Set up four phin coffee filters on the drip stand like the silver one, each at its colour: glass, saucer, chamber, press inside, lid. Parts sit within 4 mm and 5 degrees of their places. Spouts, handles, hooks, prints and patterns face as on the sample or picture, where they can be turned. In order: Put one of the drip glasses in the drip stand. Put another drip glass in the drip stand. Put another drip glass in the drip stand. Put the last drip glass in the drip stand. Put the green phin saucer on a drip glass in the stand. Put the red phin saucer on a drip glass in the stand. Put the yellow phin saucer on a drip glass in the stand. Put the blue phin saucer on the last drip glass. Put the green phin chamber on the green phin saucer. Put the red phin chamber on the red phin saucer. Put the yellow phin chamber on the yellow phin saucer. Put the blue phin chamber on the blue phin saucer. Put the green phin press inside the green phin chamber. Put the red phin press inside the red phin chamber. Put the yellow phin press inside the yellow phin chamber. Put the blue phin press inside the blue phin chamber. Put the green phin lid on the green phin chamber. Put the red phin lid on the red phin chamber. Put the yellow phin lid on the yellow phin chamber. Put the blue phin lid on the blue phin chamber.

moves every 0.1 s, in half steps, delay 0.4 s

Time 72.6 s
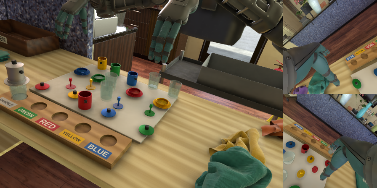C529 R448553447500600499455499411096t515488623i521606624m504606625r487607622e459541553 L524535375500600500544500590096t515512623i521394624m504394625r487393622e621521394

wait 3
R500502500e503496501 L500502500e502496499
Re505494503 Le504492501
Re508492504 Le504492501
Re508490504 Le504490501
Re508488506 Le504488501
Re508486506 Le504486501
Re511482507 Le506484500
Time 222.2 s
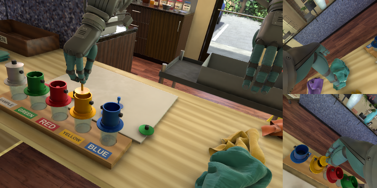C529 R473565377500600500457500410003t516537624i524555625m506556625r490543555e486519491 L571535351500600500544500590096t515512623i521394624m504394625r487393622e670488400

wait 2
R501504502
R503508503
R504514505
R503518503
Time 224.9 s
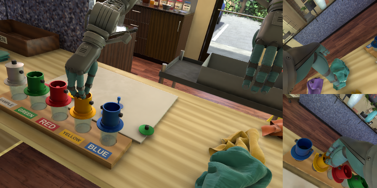C529 R473577378500600500457500410010t515534624i524558625m506560625r490543555e488522492 L571535351500600500544500590096t515512623i521394624m504394625r487393622e670488400

R549526591500496500500r500500503e487526588
R551534593500496500500r500500502
R550540589500494500500
R550546587501494497500
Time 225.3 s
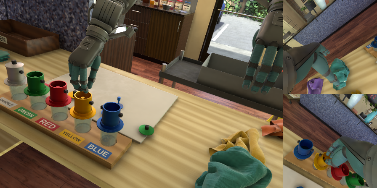C529 R477573385500600500458500409011t515534624i524560625m506560625r490540563e486525501 L571535351500600500544500590096t515512623i521394624m504394625r487393622e670488400

R549552585501494497500
R545558578500496500500
R534560560500496500500
R524558541
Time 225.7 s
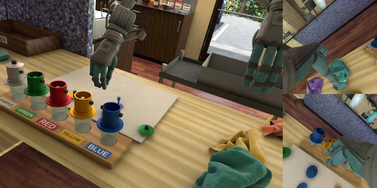C529 R488581405499600500461499408011t515534624i524560625m506561625r490540566e485529520 L571535351500600500544500590096t515512623i521394624m504394625r487393622e670488400

R509540520
R502524508
hold
hold
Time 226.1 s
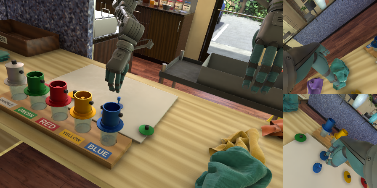C529 R496593420500600500464500407011t515534624i524560625m506561625r490540566e488531532 L571535352500600500544500590096t515512623i521394624m504394625r487393622e670488400

hold
hold
hold
R503504501t500494500i499506500m500505500
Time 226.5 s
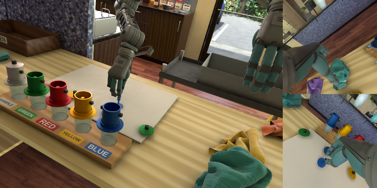C529 R497598421500600500464500407011t515534624i524560625m506561625r490540566e489532533 L571535351500600500544500590096t515512623i521394624m504394625r487393622e670488400

R505510503
R505518503
R503520501
R500516500
R500510500
R500506500
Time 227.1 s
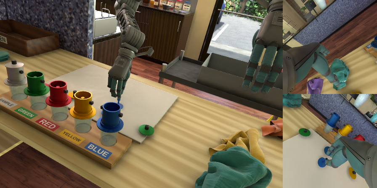C529 R498599422500600500464500407021t515529624i523565625m506565625r490540566e490532533 L571535351500600500544500590096t515512623i521394624m504394625r487393622e670488400

hold
hold
hold
Rt500505500i500495500m500496500
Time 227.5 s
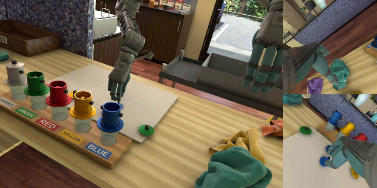C529 R498602422500600500464500407022t515528624i523566625m506565625r490540566e491533532 L571535351500600500544500590096t515512623i521394624m504394625r487393622e670488400

hold
Ri500495500m500496500
Rt500504500i500495500m500495500
Ri500495500
Rt500503500i500495500m500495500
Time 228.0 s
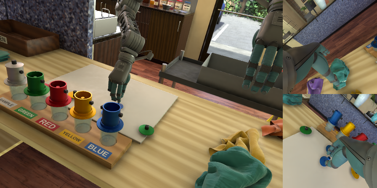C529 R498602422500600500464500407016t515531624i523562625m506563625r490540566e491533532 L571535351500600500544500590096t515512623i521394624m504394625r487393622e670488400

Rt500504500i500495500m500495500
Rt500499500i500494500m500499500
Rt500502499i500498499m500499499
Rt500508497i499497498m500497498r500500499
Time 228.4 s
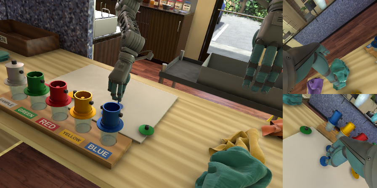C529 R498602422500600500464500407008t515535624i523557626m506558625r490540566e491533532 L571535351500600500544500590096t515512623i521394624m504394625r487393622e670488400

Rt501515495i499497497m500494497r500500497
Rt501511497i499497499m500495498
R500490500i499496499r500500497
R500474500r500500497e484490503
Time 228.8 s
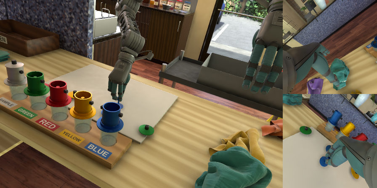C529 R498602422500600500464500407006t515534624i524554625m506557625r490540566e491533532 L571535351500600500544500590096t515512623i521394624m504394625r487393622e670488400

R498454492500498500500
R496434476r500500497
R498424456500498500500
R497426440500496500500r500501497
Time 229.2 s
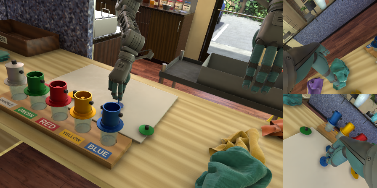C529 R498600422500600500464500407004t516536624i524555625m507557625r490540562e490532533 L571535351500600500544500590096t515512623i521394624m504394625r487393622e670488400

R496430430
R496436423500498500500
R497442421500496500500r500501499
R496448417500496500500
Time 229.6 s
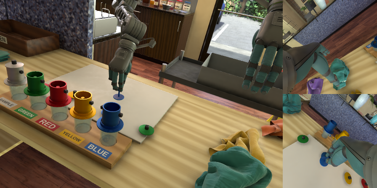C529 R497585413500600500466500406004t516536624i524554625m507557625r490540558e486530526 L571535352500600500544500590096t515512623i521394624m504394625r487393622e670488400

R495452415500496500500
R497454413r500501499
R496460411500498500500
R495466409501496502500
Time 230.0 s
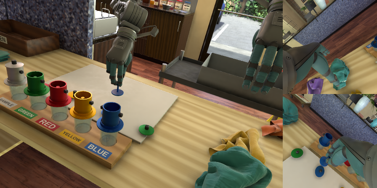C529 R497572396500600500469500405004t516536624i524554625m507557625r490542557e487528509 L571535351500600500544500590096t515512623i521394624m504394625r487393622e670488400

R496482417m499494497
R497504432498498501500t501511497i499495498m499493497
R499518458t501512496i499494498
R499518484t501513496
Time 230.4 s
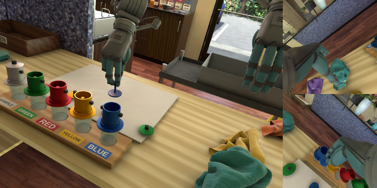C529 R496564377500600501471501404004t516536624i524554625m507557625r490543556e491523490 L571535351500600500544500590096t515512623i521394624m504394625r487393622e670488400

R499512496i499493498m500492497
hold
hold
hold
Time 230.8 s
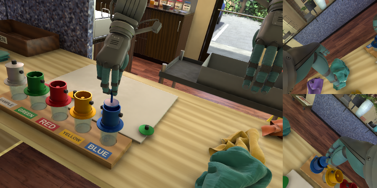C529 R495565367500600500472500404003t516537624i524554625m506556625r490543556e495519481 L571535351500600500544500590096t515512623i521394624m504394625r487393622e670488400

hold
hold
R501504502498500501500
R502508506496500499500
R504514507
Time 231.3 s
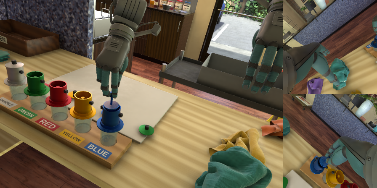C529 R495566367500600500472500404003t516536624i524553625m507556626r490543556e495519481 L571535351500600500544500590096t515512623i521394624m504394625r487393622e670488400

R503518503497500499500
R503522501
R500528500
R500530500
R500526500
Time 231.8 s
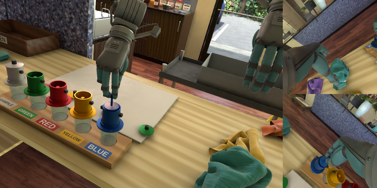C529 R496568368500600498472498404003t516536624i524553625m507556626r490543556e495521483 L571535352500600500544500590096t515512623i521394624m504394625r487393622e670488400

R500520500
R498514501
R500508500
R500502500
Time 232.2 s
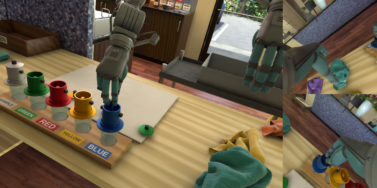C529 R496574368501600497472498404003t516536624i524553625m507556626r490543556e497521483 L571535351500600500544500590096t515512623i521394624m504394625r487393622e670488400

hold
Rt502514495
Rt501510497i498496498m499494497
Rt500503499i499499499m500498499
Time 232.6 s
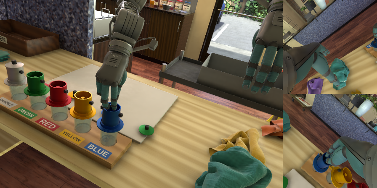C529 R496577368500600497472498404003t516536624i524553625m507556626r490543556e497522483 L571535351500600500544500590096t515512623i521394624m504394625r487393622e670488400

Rt500499500i500501500m500501500
Rt500497500i501503500m500503500
Rt500497500i500503500m500504500
hold
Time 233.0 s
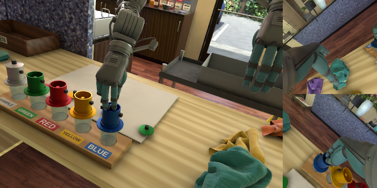C529 R496577368500600497472498404003t516536624i524553625m506556626r490543556e497522483 L571535351500600500544500590096t515512623i521394624m504394625r487393622e670488400

Rt500500499i500502500
Rt500501500
R500498500i500503500r500499502
R503484501e490496501
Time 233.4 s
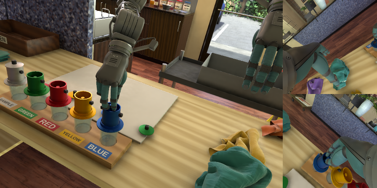C529 R496577368500600497472498404010t516533624i524557625m506560626r490543556e497522483 L571535351500600500544500590096t515512623i521394624m504394625r487393622e670488400

R511472507r500499504
R535478524r500499505
R564498542t499500500r500499506
R578520550502502499500r500499505
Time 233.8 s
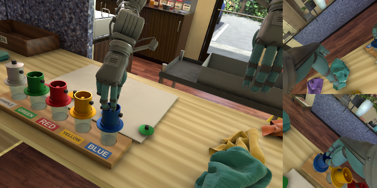C529 R496576368501600497472498404011t516534624i524559625m506561626r490542557e496521483 L571535351500600500544500590096t515512623i521394624m504394625r487393622e670488400

R576536551503502501500r500500504
R572550546503502501500r500500502
R567562543502502499500
R556574536502502499500
